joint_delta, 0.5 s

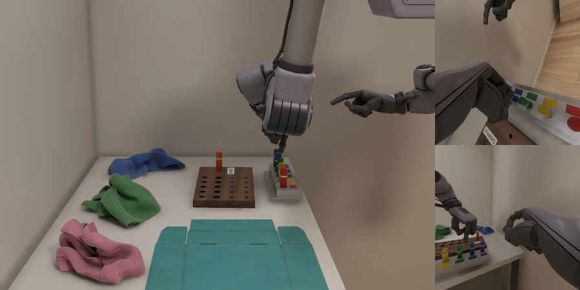R joints 22 -7 67 72 -72 -51, 532 39 175, -15 77 -63, 64 56 53, 0, tips 32 78 94, 26 110 122, 5 40 64, -11 38 59, -27 36 54. L joints -1 9 103 32 -73 -39, 450 249 108, 0 0 -100, -76 65 0, 0, tips 21 -44 81, 21 -54 127, 5 -44 75, -11 -40 66, -27 -37 59. Torso joints 708. Base. Camera -1130 428 533, 97 -1 -25, -1 -100 0

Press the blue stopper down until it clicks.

R501500498501500499500t500500500i500500500m500500500r500500500l500500500 L550489422497519475500t500500500i500507498m500500501r500500500l500500500 B500500500
